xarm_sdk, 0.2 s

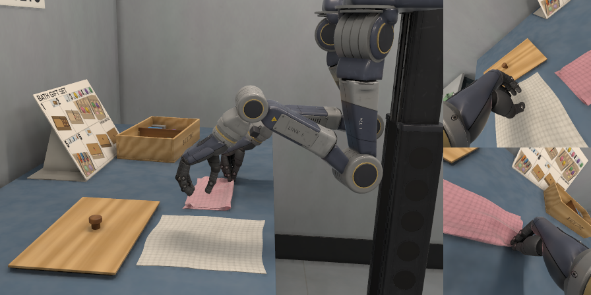R 375 -110 17, 3 4 -100, 97 -26 2, 0, tips 13 43 125, 22 51 126, 4 55 126, -12 47 122, -28 49 109. L 430 249 108, 0 -5 -100, -100 1 0, 24, tips 15 -27 124, 21 -66 125, 4 -67 125, -12 -66 122, -27 -69 109. Base. Camera 301 1261 475, 8 -96 -26, -100 -8 2
right.set_servo_cartesian([375.1, -110.4, 16.9, 178.7, -2.7, 75.0])
right.set_gripper_position(0)
right.move_thumb(12.9, 42.9, 125.3)
right.move_index(22.1, 50.9, 125.9)
right.move_middle(3.5, 54.6, 125.7)
right.move_ring(-12.5, 47.4, 122.0)
right.move_little(-28.1, 49.4, 108.7)
left.set_servo_cartesian([430.2, 248.8, 107.8, -179.9, -2.9, -90.4])
left.set_gripper_position(213)
left.move_thumb(14.7, -27.3, 124.2)
left.move_index(21.0, -66.1, 125.4)
left.move_middle(4.2, -66.6, 125.1)
left.move_ring(-12.2, -66.4, 121.7)
left.move_little(-27.5, -68.6, 109.1)
base.move(0.0, 0.0, 0.0)

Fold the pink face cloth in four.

right.set_servo_cartesian([375.1, -109.4, 18.5, 179.2, -2.4, 76.0])
right.move_thumb(19.9, 81.6, 105.7)
right.move_index(18.4, 28.3, 115.1)
right.move_middle(4.7, 42.8, 120.2)
right.move_ring(-12.4, 48.2, 122.0)
right.move_little(-28.0, 49.4, 108.7)
left.set_servo_cartesian([430.1, 248.8, 107.9, -179.9, -2.9, -90.4])
left.set_gripper_position(214)
left.move_thumb(14.9, -27.6, 124.2)
left.move_index(20.9, -65.8, 125.4)
left.move_middle(4.3, -66.7, 125.0)
left.move_ring(-12.2, -66.5, 121.7)
left.move_little(-27.5, -68.8, 109.1)
base.move(0.1, -0.2, 0.0)
